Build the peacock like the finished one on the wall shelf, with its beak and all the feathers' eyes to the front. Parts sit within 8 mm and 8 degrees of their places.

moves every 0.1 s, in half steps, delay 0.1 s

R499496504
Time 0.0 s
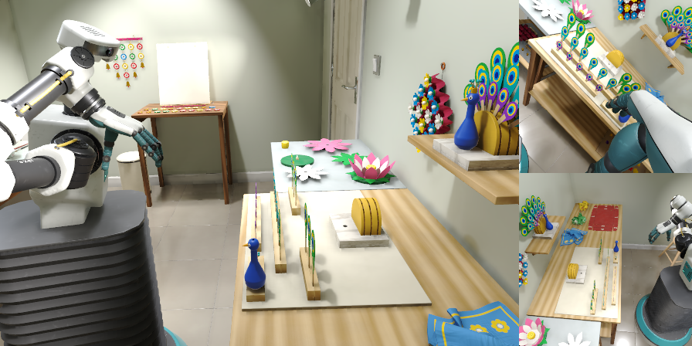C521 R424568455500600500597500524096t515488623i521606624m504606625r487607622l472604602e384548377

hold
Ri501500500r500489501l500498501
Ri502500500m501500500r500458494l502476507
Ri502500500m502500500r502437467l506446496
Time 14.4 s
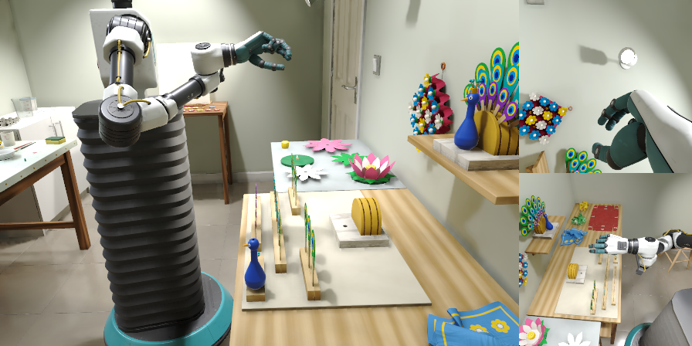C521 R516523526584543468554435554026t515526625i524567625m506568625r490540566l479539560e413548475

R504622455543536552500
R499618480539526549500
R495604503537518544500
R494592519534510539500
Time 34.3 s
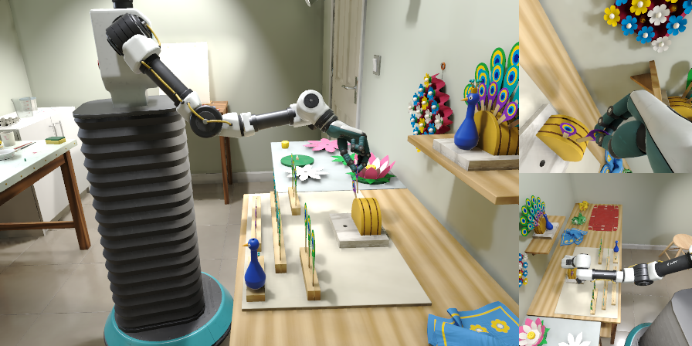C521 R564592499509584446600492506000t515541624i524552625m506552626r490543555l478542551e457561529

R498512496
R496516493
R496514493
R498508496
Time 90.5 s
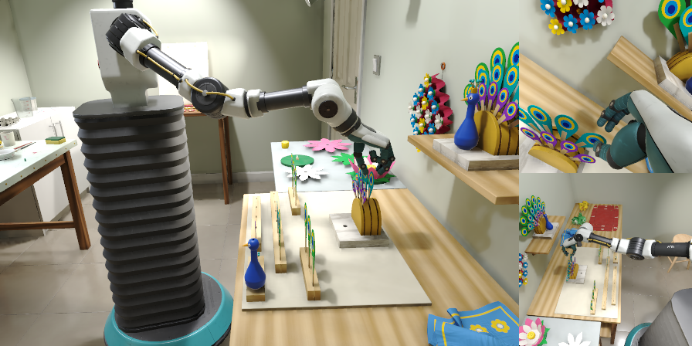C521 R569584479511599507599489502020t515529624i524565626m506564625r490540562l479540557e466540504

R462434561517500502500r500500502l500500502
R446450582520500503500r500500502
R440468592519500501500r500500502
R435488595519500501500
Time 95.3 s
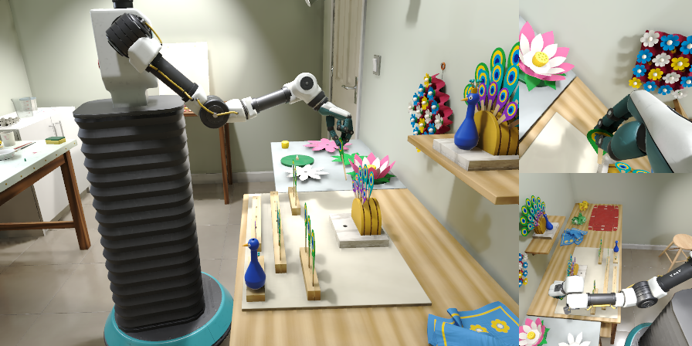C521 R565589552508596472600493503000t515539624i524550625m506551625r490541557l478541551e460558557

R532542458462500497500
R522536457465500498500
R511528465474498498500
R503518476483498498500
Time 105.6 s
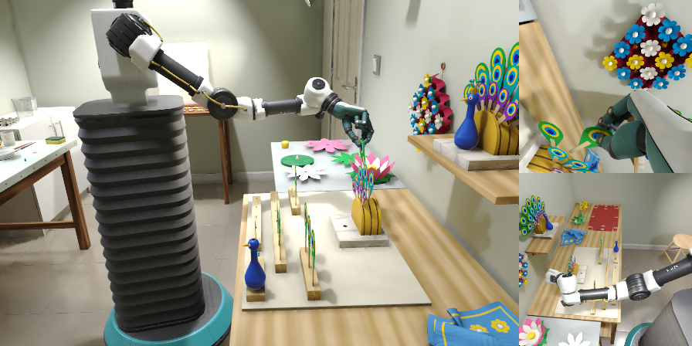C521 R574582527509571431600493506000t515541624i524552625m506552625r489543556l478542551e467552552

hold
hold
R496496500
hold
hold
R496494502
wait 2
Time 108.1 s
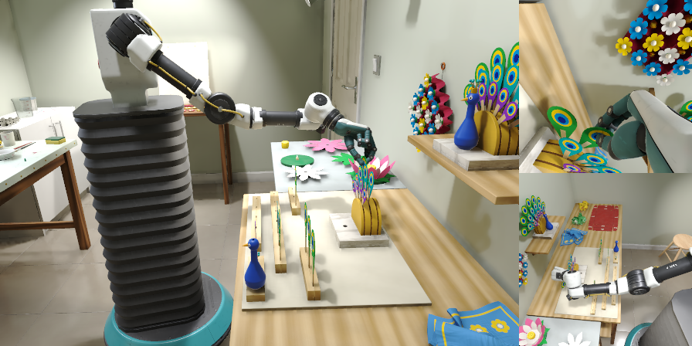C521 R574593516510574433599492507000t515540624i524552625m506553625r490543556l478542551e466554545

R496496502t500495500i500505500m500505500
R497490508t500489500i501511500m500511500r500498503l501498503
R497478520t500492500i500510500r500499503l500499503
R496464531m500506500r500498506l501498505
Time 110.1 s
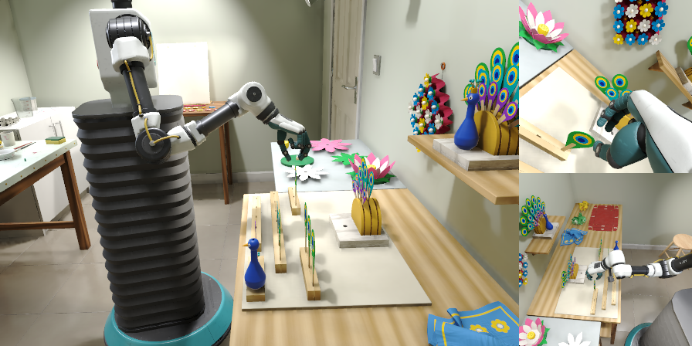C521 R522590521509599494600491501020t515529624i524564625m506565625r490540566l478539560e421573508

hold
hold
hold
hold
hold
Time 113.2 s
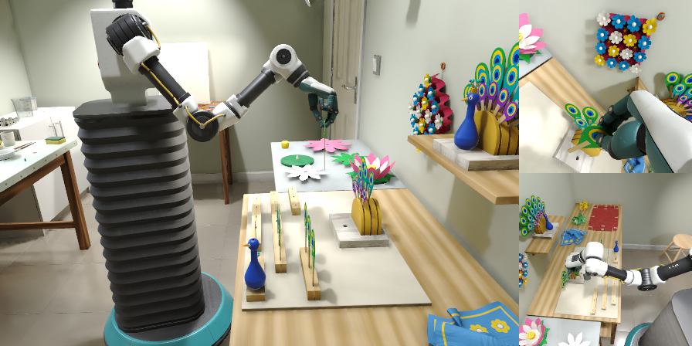C521 R548563524508596472600492502000t515541624i523553625m506551626r490541558l479540553e453565534

R598456480478500498500
R597476470480500497500r500501499l500501499
R583504461
R564528453
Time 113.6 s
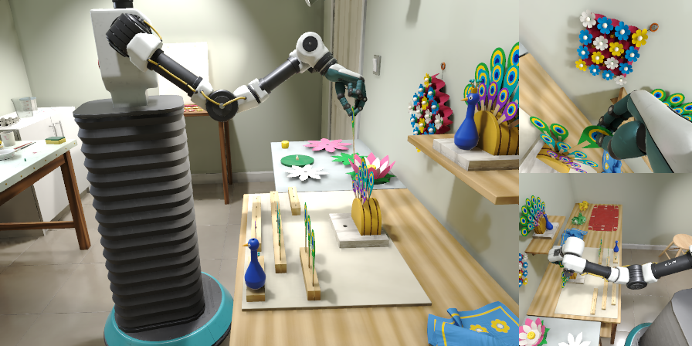C521 R567556519508591459600493504000t515541624i523553625m506551626r490541557l478541552e468551540

R537550449503500496500r499501499
R515562451507500496500
R500556466510498497500
R496538480
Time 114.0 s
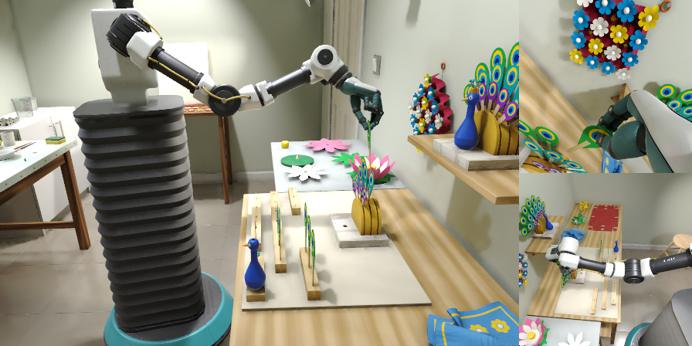C521 R574566510509592461600492503000t515541624i523553625m506551626r490542556l478541551e471547535

hold
R496504500
hold
hold
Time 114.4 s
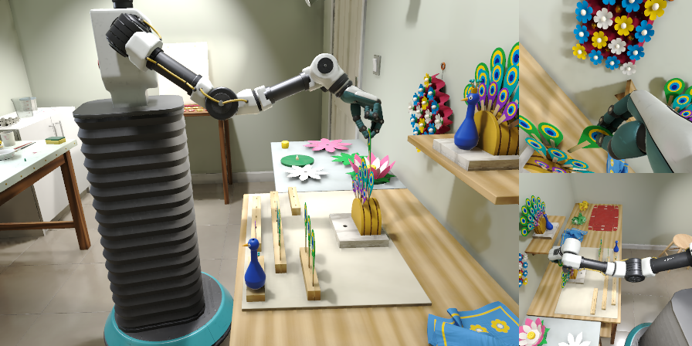C521 R574570508510592463600491504000t515541624i523553625m506551626r490542556l478541551e470549532

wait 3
R496494500
hold
hold
R496496502
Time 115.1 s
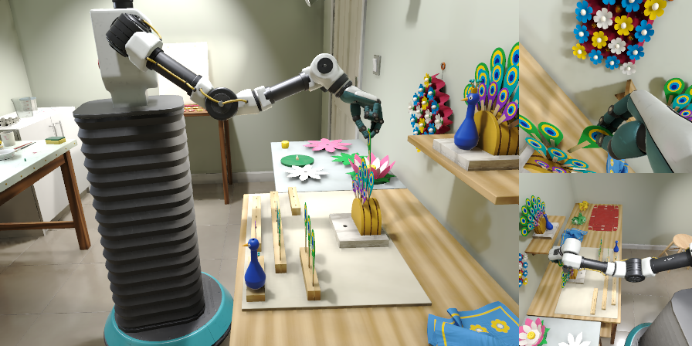C521 R574570508510592463600491504000t515541624i523553625m506551626r490542556l478541551e470549532

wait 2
R497502499499494503500
R496510497500486504500
R497510495499484507500t500516494i499493497m499491495r500501499
R497510495500488504500
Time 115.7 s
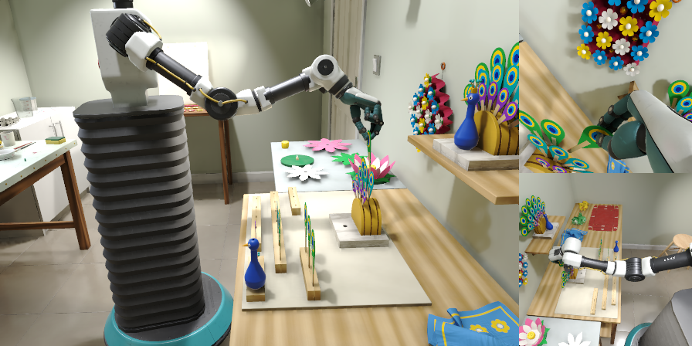C521 R574572507510592463599494511000t515541624i523553625m506551625r490542556l478541551e469549530

R496516493499492503500
R496530488
R497536486
R497534486
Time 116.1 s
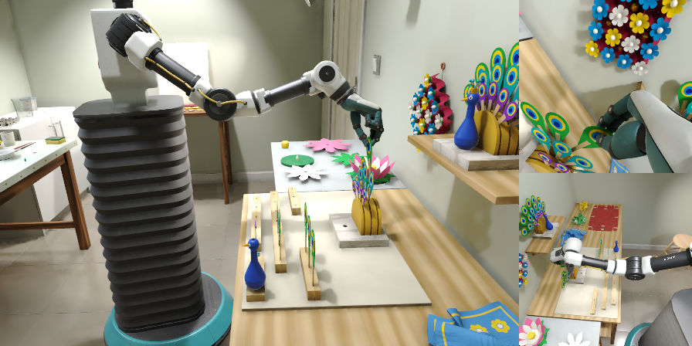C521 R574576505510592463599496515000t515541624i523553625m506551625r490543556l478541551e469549529

R495522491
hold
hold
hold
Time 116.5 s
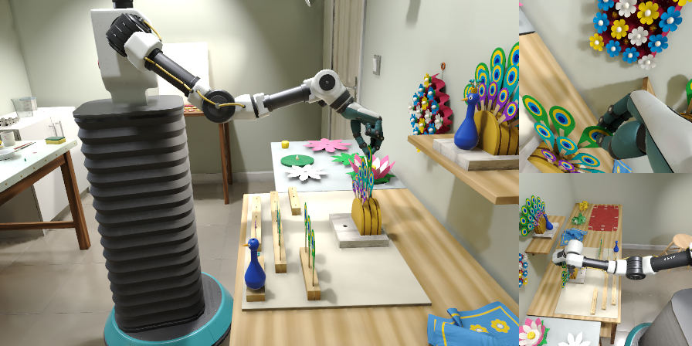C521 R574581504510592463599496515000t515541624i523553625m506551625r490543556l478541551e468550528

hold
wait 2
R498510496
R497524490
R497522490
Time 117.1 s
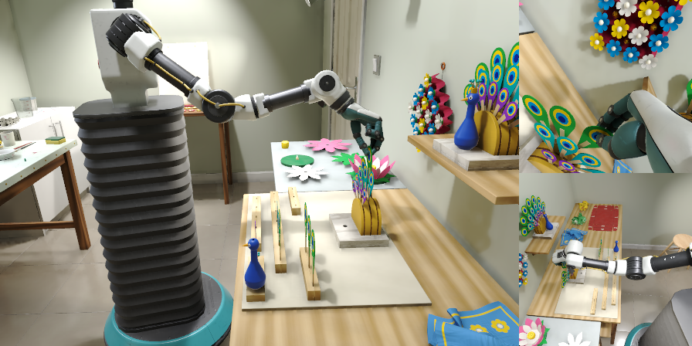C521 R574582503510592463599496515000t515541624i523553625m506551625r490543556l478541551e468550528

hold
hold
hold
Rt500508497i499497499m500495498
R498500501t500499500i500499500m500499500
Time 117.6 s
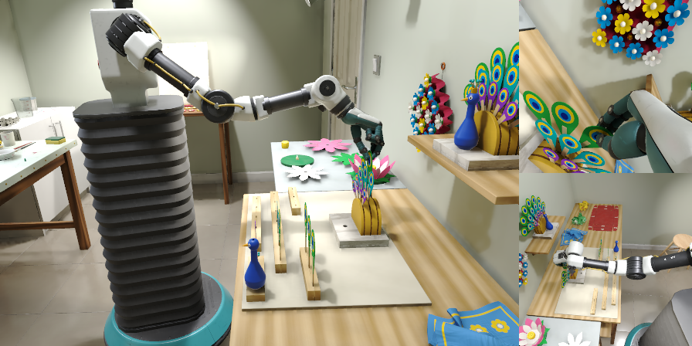C521 R574584502510592463599495515000t515540624i523553625m506551625r490543556l478541551e468550527

Rt500498500i500502500m500502500
Rt500496500i500504500m500504500
R496494502t500491500i501510500m500513500r500499502l500499502
R496488505t500491500i500510501m500512500r501497503l501497503
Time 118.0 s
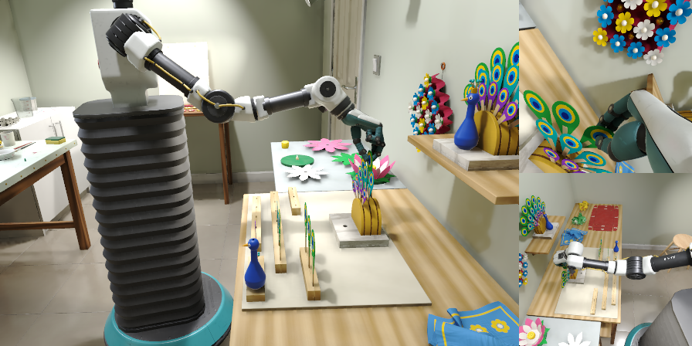C521 R574585502509592463599496515003t514537624i523556625m506554626r490543556l478541551e468550528

R497474511t500494500r500498506l501498505
R495460516i500502500r500499504
R490444523504504498500
R476438528508506498500m501500500r500500502l500500502
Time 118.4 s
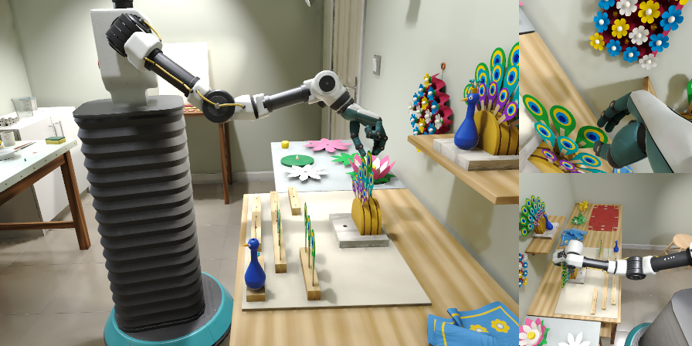C521 R574580504510592463599495514019t514529624i523564625m506565626r490540561l479539556e468550528

R450442533517512498500i500501500r500500502
R421452535521516498500r500500502l500500502
R400472530525520496500r500500502
R390494524525518496500r500500502l501500502
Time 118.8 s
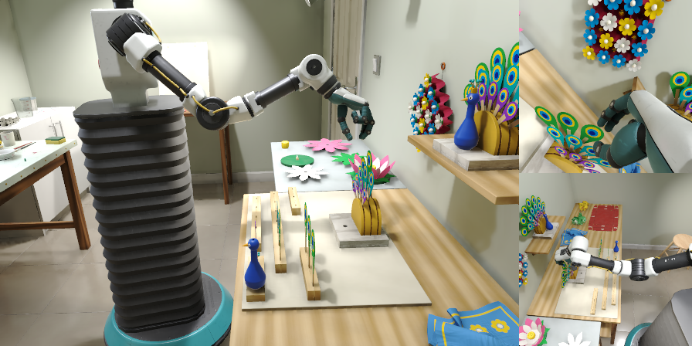C521 R563570511509596473600492505020t514529624i523564625m507565626r490540564l478539558e463555526

R388510518526518498500r500500502
R391514516524516499500
R400512516522516500500
R411508515520514499500
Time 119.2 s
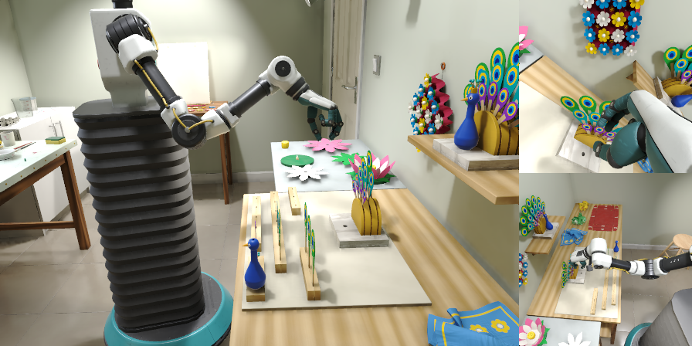C521 R542572515510599488599489492020t514529624i523565625m507565626r490540566l479539560e447566517

R434502512513510500500
R455500510509506500500
R479498507
hold
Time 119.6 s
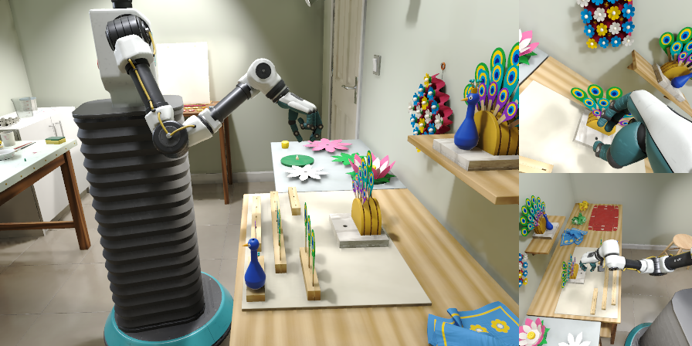C521 R530573517510599496598489485020t514529624i523565625m507565626r490540566l479539560e435569509

hold
hold
hold
hold
R501498502
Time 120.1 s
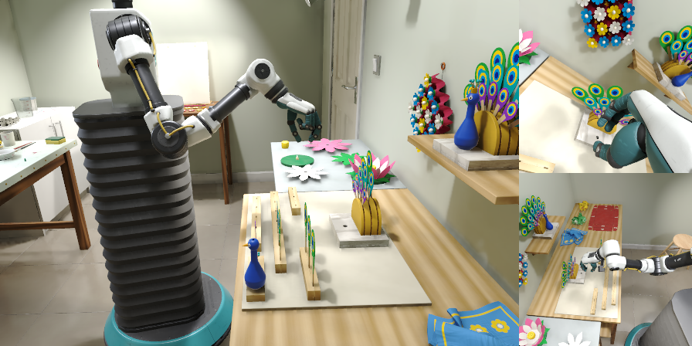C521 R530573517510599496598490485020t514529624i523565625m507565626r490540566l479539560e434569508

hold
hold
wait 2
B499498501
B497495503
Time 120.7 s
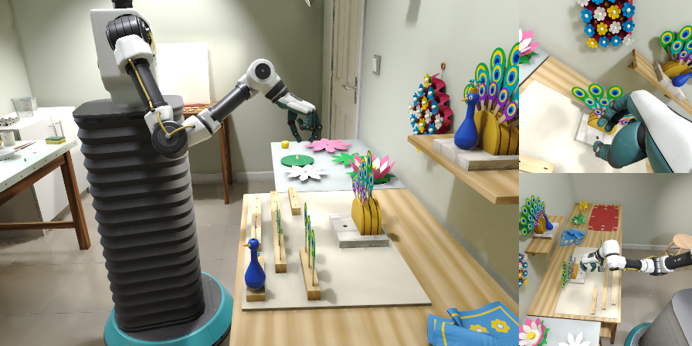C521 R530574517510599496598490485020t514529624i523565625m507565626r490540566l479539560e434569508

B495491506
R497498499 B492487509
B490482511
B488479513
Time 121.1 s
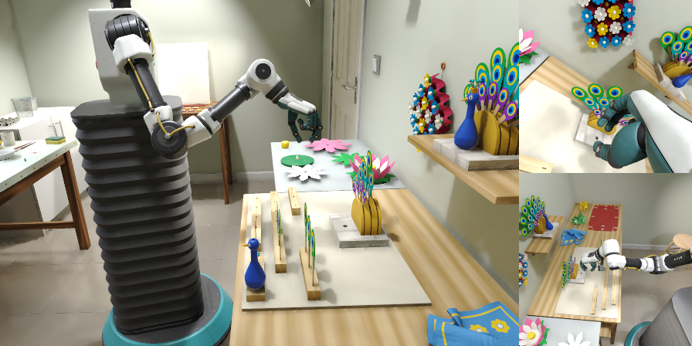C521 R530574516510599496599490486020t514529624i523565625m507565626r490540566l479539560e434569505

B487476515
B485473518
B483470519
B482467521
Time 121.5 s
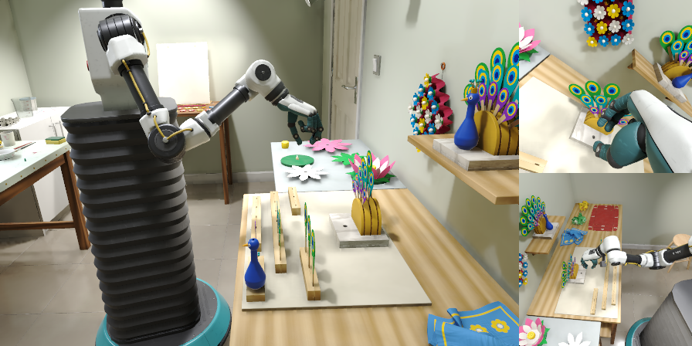C521 R530574511510599497599490491020t514529624i523565625m507565626r490540566l479539560e435569496

B481465522
B480463523
B478461524
B478460525
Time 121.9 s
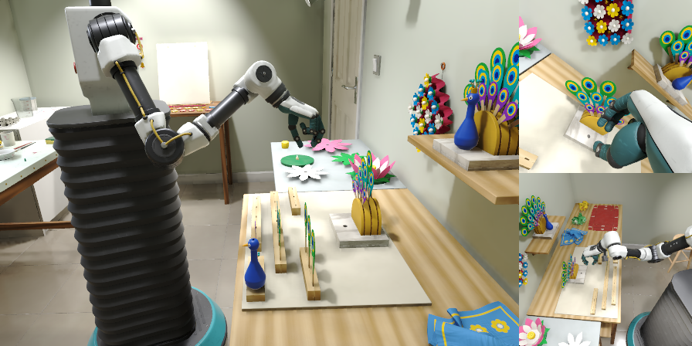C521 R530574504510599497599490497020t514529624i523565625m507565626r490540566l479539560e436569483

B477459526
B478459526
B478459527
B478459526
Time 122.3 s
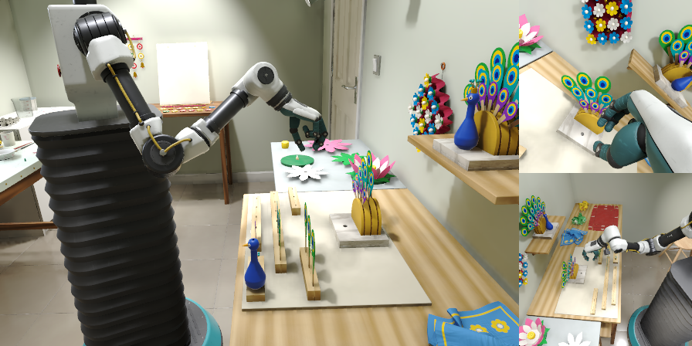C521 R530574496511599498599490504020t514529624i523565625m507565626r490540566l479539560e438569468

B478460525
B478461524
B479462524
B480464523
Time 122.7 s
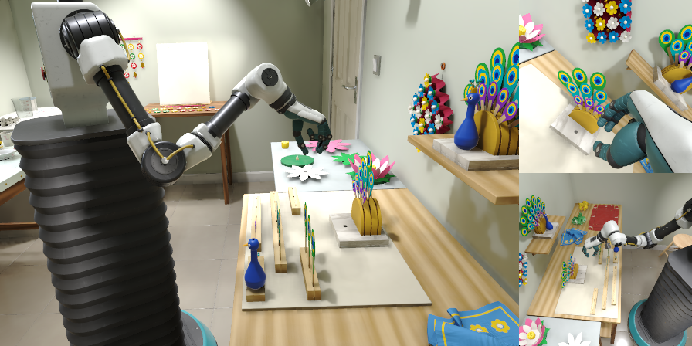C521 R532574488511599499599490512020t514529624i523565625m507565626r490540566l479539560e442569454

B482467521
B483470519
B485473518
B487476516
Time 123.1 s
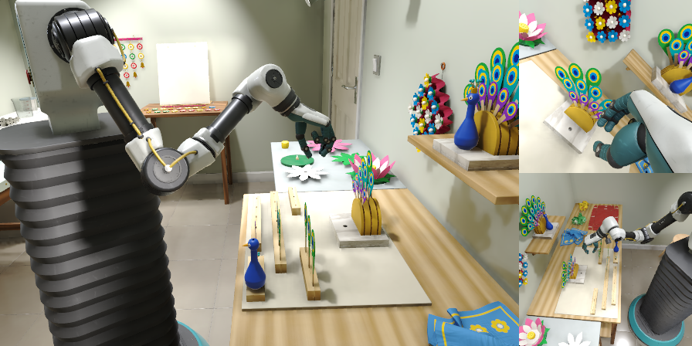C521 R533574481511599500598490518020t514529624i523565625m507565626r490540566l479539560e445569442

B488478514
B490483511
B492487508
B495490506
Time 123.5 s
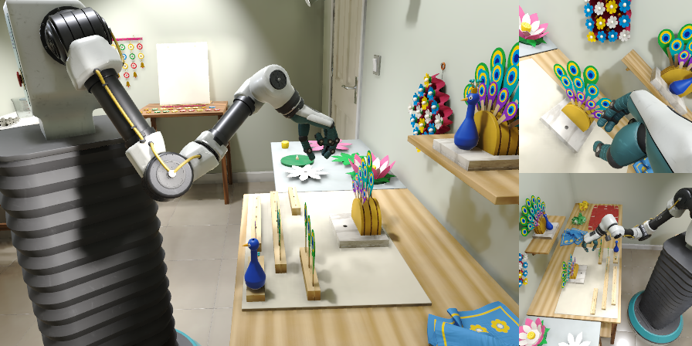C521 R535574477511599500597490522020t514529624i523565625m507565626r490540566l479539560e448569434

B497494504
hold
hold
hold
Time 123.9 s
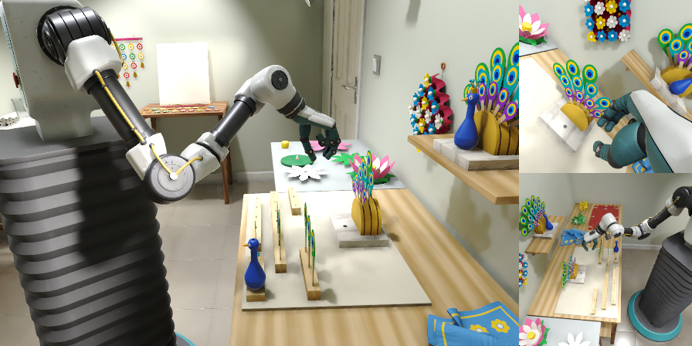C521 R535574476511599500597490523020t514529624i523565625m507565626r490540566l479539560e449569432

hold
hold
R481508494504502500500
R459520488506504501500
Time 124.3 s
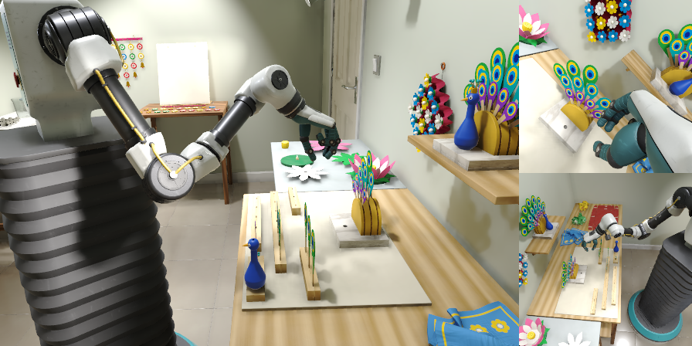C521 R535574476511599500597490523020t514529624i523565625m507565626r490540566l479539560e449569431

R432534478510508503500
R417542472514510503500
R409546468516512502500
R407550469516512502500
